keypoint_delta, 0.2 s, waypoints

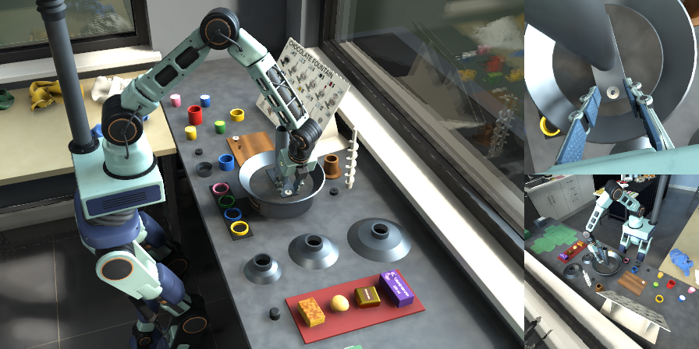R 79 1111 1356, -12 93 35, 95 0 33, 44. Base. Camera 1971, 0 62 79, 100 0 0

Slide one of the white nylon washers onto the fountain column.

R500500500496500498505500501 B500500500
